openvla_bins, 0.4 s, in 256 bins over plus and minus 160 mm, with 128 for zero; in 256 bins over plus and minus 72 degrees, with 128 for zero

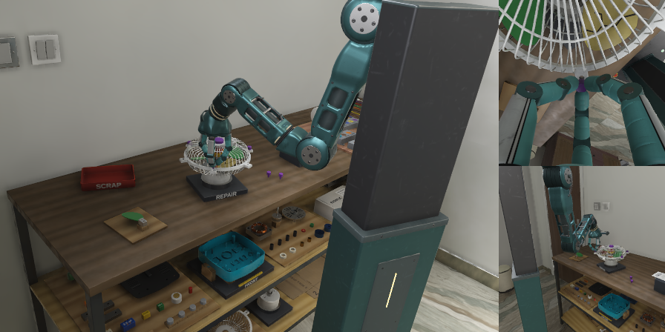R -108 -14 1273, -7 89 44, 77 33 -54, 8, tips 0 -13 151, 10 6 152, -10 6 151. Base. Camera 1530, 7 -90 -44

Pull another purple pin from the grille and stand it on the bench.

136 105 124 128 131 129 16 128 128 128 129 127 129 128 128 128 128 128 128
